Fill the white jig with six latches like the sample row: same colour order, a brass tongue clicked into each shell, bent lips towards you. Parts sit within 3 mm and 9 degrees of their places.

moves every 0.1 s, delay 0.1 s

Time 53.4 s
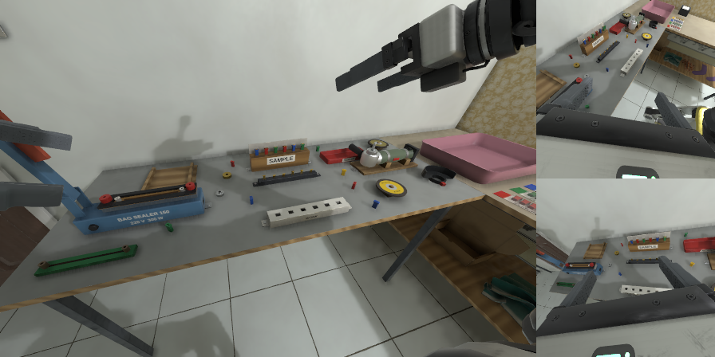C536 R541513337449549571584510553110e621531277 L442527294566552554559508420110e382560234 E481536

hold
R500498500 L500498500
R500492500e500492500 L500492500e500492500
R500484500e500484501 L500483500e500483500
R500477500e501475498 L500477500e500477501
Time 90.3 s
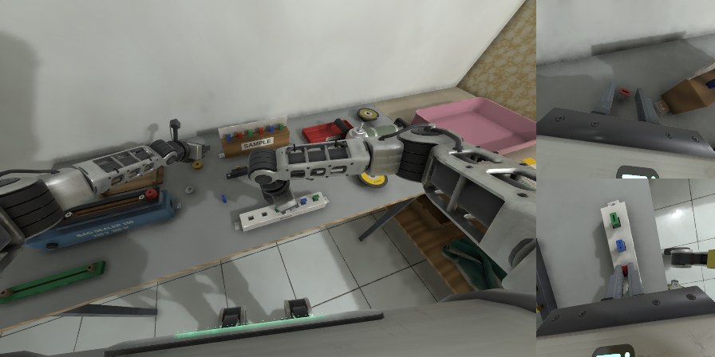C552 R518619317537592512531500405010e569556307 L435623386520559578597500475036e405560281 E494552

R500500500 L500499500500500500464
hold
hold
hold
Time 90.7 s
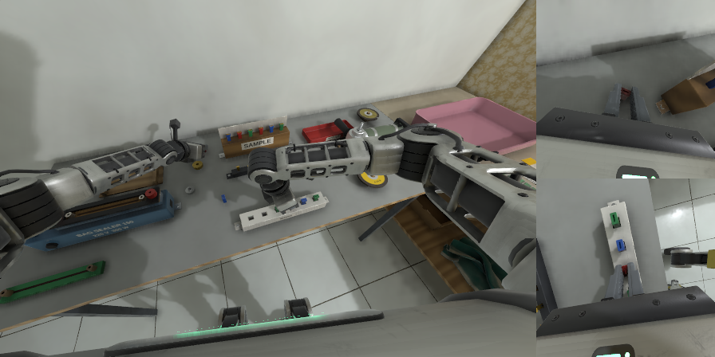C552 R518618317537592512531500405010e569555307 L435623386520559578597500475017e405560281 E494552

hold
hold
R500500500500500500510
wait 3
R500496500e500495502 L501497499
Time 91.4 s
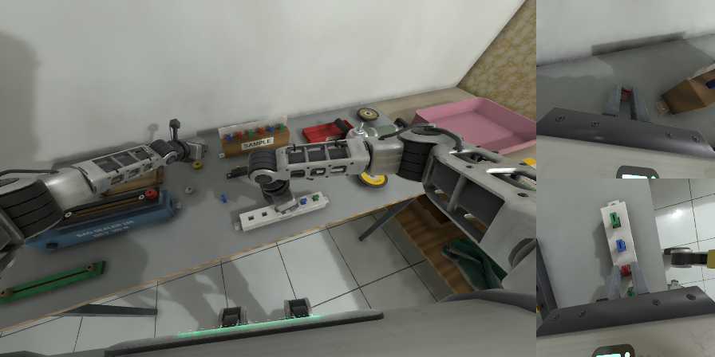C552 R518618317537592512531500405020e569555307 L435623386520559578597500475017e405560281 E494552

R500490500e500486505 L502490498
R504483503501497499500e501476508 L508486490499498499500
R511477507501493497500e505467509 L518482478499496499500
R522471513502488494500e511461507 L527483467500493500500
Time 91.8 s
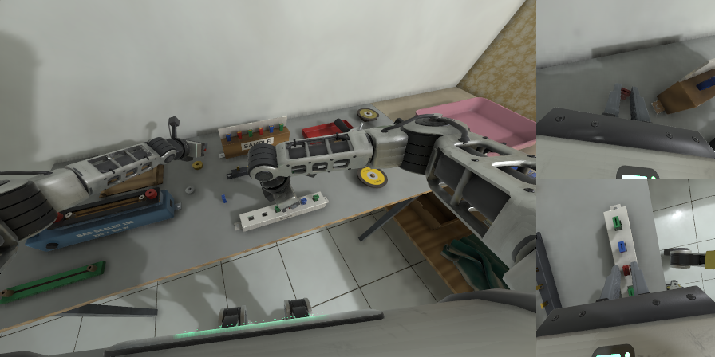C552 R519615318537592513533500406020e569550309 L436619384520559578597499476017e402560278 E494552

R533465519504483491500e520457503 L534484459501491501500
R540462524506479490540e529460497 L539488455501489500500
R543461526507476489500e535464492 L540491453501489500500
R544460527508476489500e539465485 L541494452500490500500
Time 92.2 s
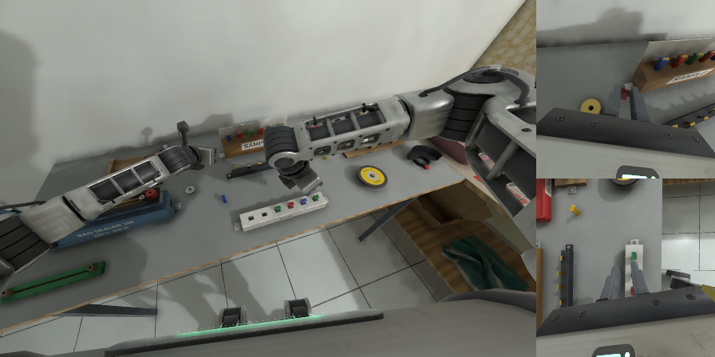C552 R532601326543586529555501416021e578533310 L450613368509559580599500489017e400570268 E494552

R544460527509476490500 L541495451500490500500
R543460527510476491500 L542496451500489500500
R543461527511476492500 L543497451499489500500
R541463526511477493500 L542496452499490501500
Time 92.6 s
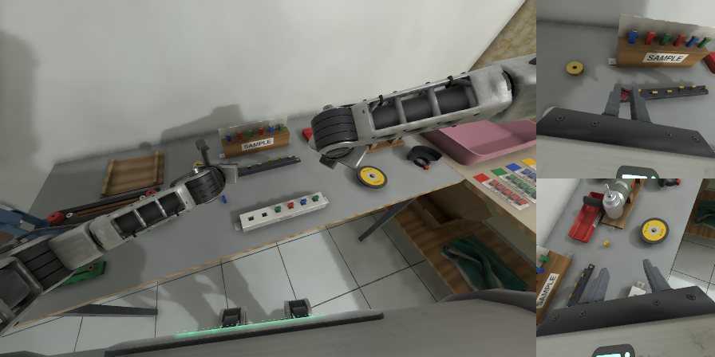C552 R548586336540576551578501438060e597520301 L465610350498558581600499503017e408580264 E494552

R538466523511479494500 L542496451499490501500
R531472519509483496500 L541497452500490500500
R523479513507487497500 L538497455500491500500
R515487509504491498500 L531498463499492500500
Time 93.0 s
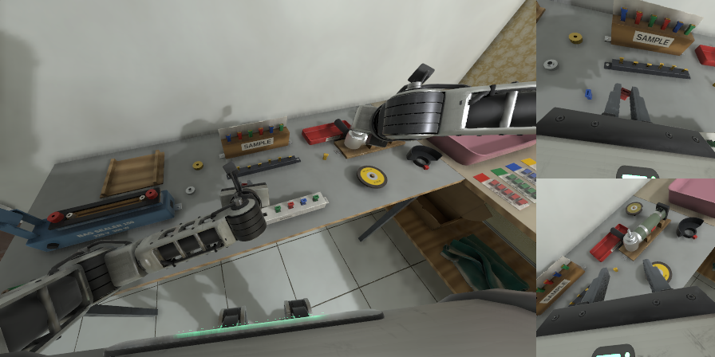C552 R566569348524561575595501469060e618518280 L485608326484559579598499521017e425590263 E494552

R509494506502495499500 L523500473499494500500
R504498504502498500500 L515501482500496501500e523510492
R501499501 L510502488500498501500e516509489
R500499500500500500500 L506503493500499500500e510507489
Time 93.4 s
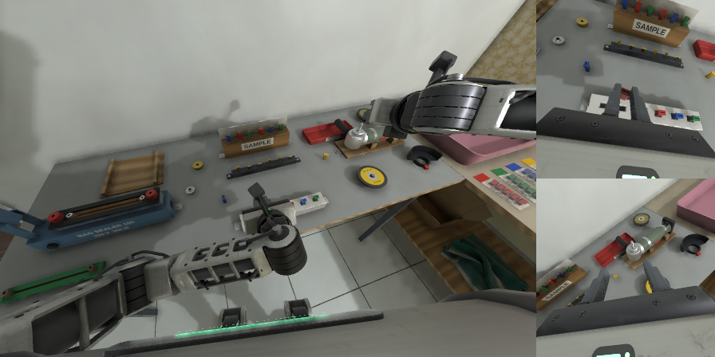C552 R571565350518557580598500478060e623520271 L495607314476559577595500530017e440594260 E494552

L503504497e505504490
R500501500 Le503503493
L500501500500500500500
hold
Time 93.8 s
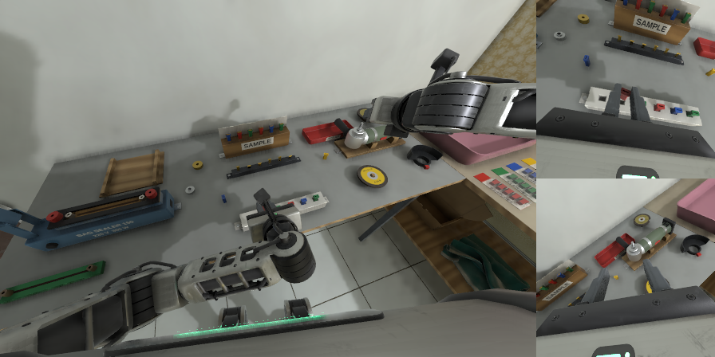C552 R571564350518557580598500478060e623520271 L497608312475559577595500531017e443596256 E494552

hold
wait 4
L500504500500494500500e511503493
L500508500500488500500e522505487
L500512500500485501500e525503489
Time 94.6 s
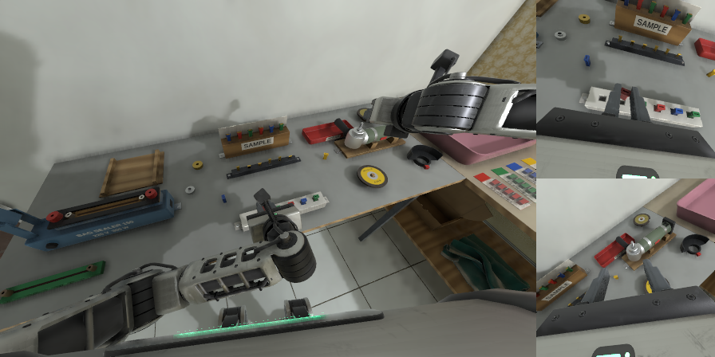C552 R571565350518557580598500478060e623520271 L497609312473559576594499534017e445597255 E494552

L500515500500485501500e520499498
L500515500500490500500e510498504
R500500500 L500513500e501499504
L500510500e497500502
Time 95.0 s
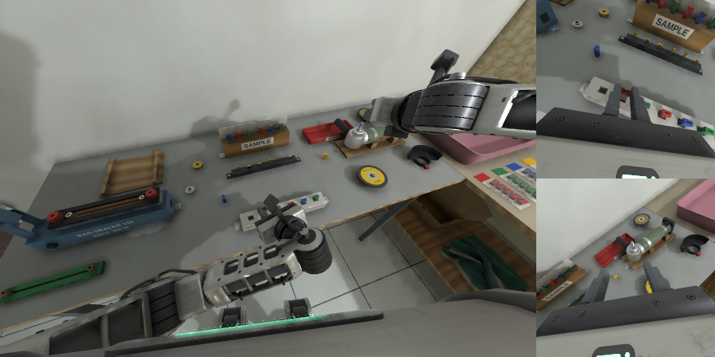C552 R571565350518557580598500478060e623520271 L497614312458558570586500551017e453597253 E494552

L500507500
hold
L500501500
hold
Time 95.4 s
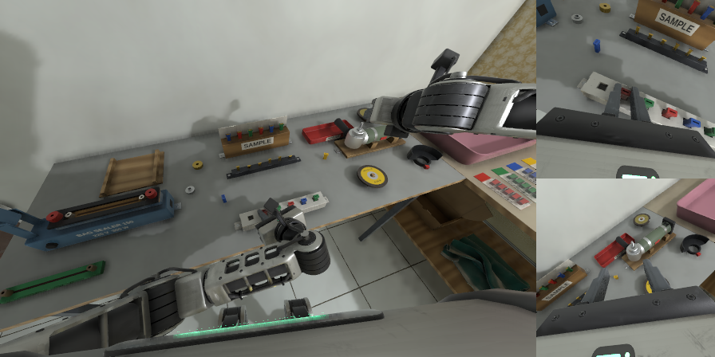C552 R571565350518557580598500478060e623520271 L497618312458558569585500552017e452597253 E494552

hold
L500501500500500500510
L500501500500500500509
L500500500
hold
L500496500
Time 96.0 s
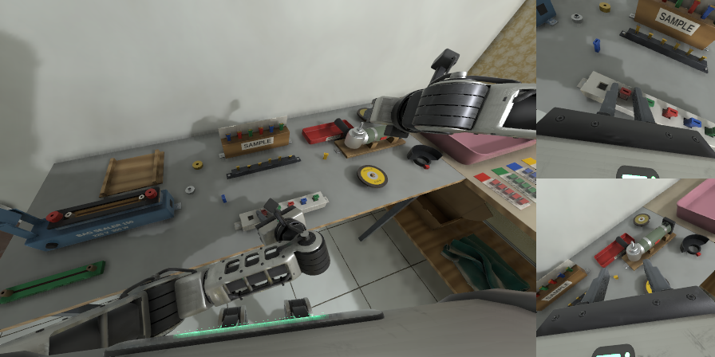C552 R571565350518557580598500478060e623520271 L497618312458558569585500552026e452597253 E494552

L500489500e503500497
L495485503497501498500e499502494
L485487507493503496500e490503494
L470491513488505494505e483505488
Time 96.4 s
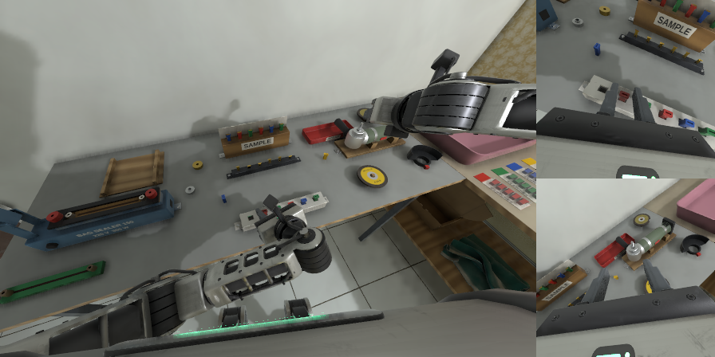C552 R571565350518557580598500478060e623520271 L496614312459560568586500552026e452598252 E494552

L457495520482506491500e477504490
L451498522479507490500e472500500
L452499522480508490500e472496510
L459500518484507492500e477495511
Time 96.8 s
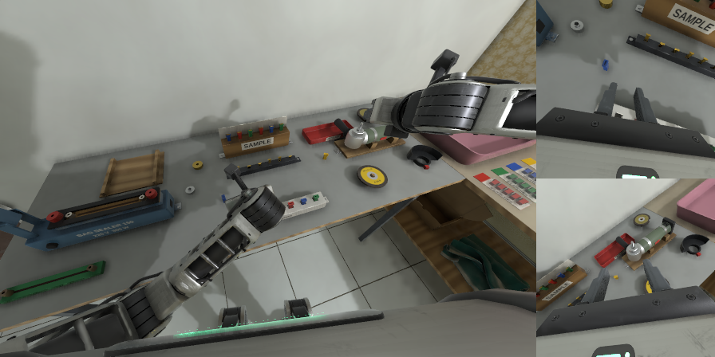C552 R571565350518557580598500478060e623520271 L480612320473580554590501544031e443599250 E494552

L470502513488505495500
L481503508491503497500
L488504505494502498500e490496507
L493505503497501499500e491497504
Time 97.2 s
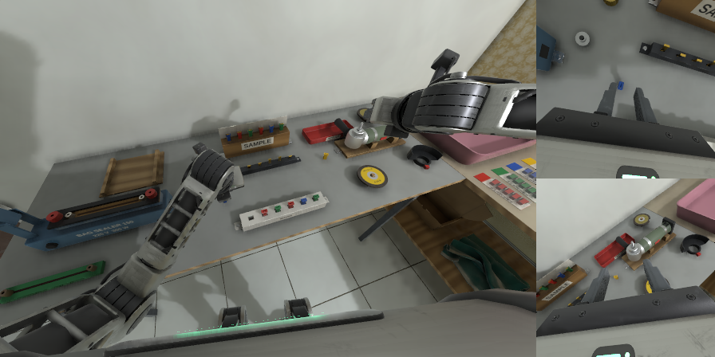C552 R571565350518557580598500478060e623520271 L467612325484590540593500536031e435596254 E494552

L497505502
hold
L500502500
hold
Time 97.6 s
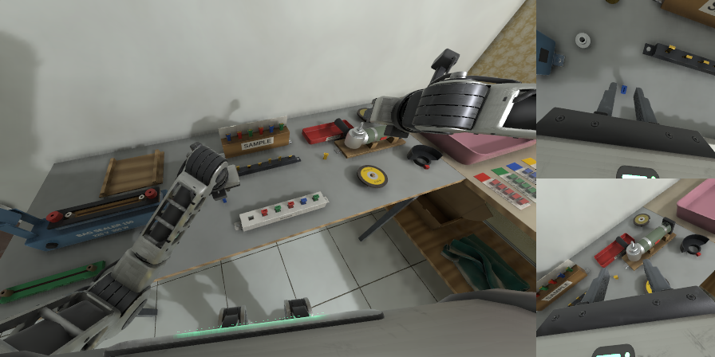C552 R571564350518557580598500478060e623520271 L464614326486592537594500535031e433596255 E494552

hold
hold
L500508499496500498500
L501516499492500497500
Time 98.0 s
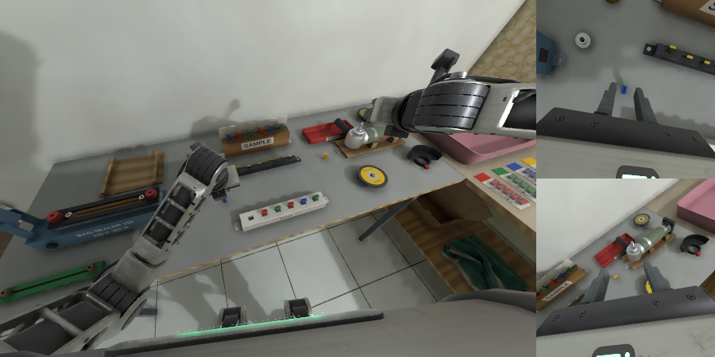C552 R571565350518557580598500478060e623520271 L464614326486592536594500535031e433596255 E494552

L501519499492500497500
L500517500493501497500
L500513500494501498500
L500508500496500499469
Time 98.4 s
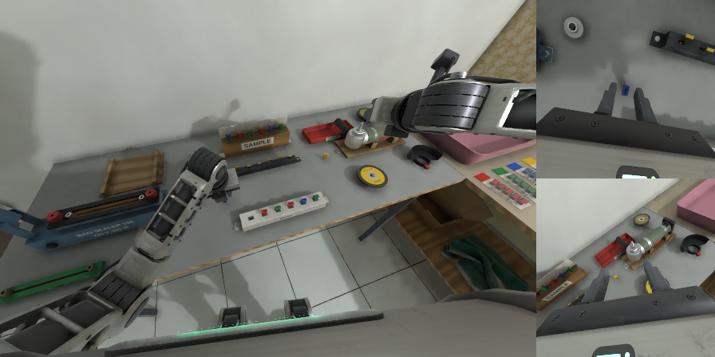C552 R571565350518557580598500478060e623520271 L464621326491596526594500535031e434596255 E494552

hold
L500501500
hold
L500500500
L500493500500499500500
